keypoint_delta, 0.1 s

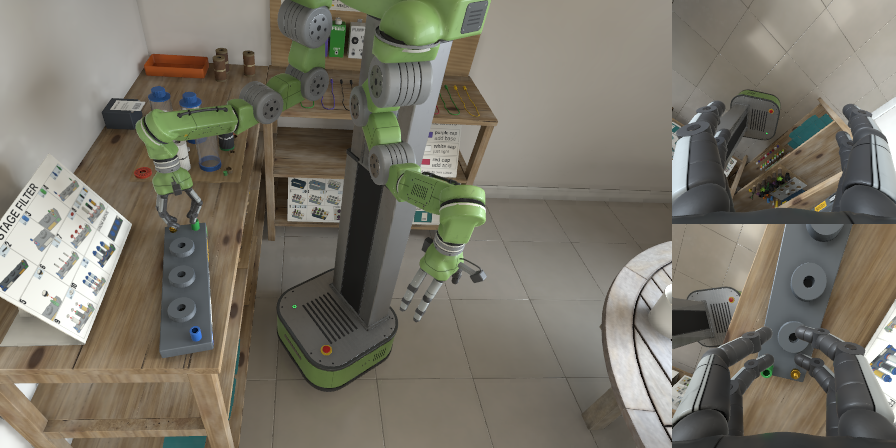R -353 810 854, 13 97 -20, -87 2 -49, 25, tips 18 -20 146, 18 21 147, -18 20 147, -18 -20 146. L 268 743 592, 0 100 0, -69 0 -72, 126, tips 18 74 147, 18 -74 147, -18 -74 147, -18 74 147. Base. Camera 965, 5 68 73, 100 -8 0

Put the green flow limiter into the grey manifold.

R501500500i500500500m500500500r500499500 L501500500 B489485434
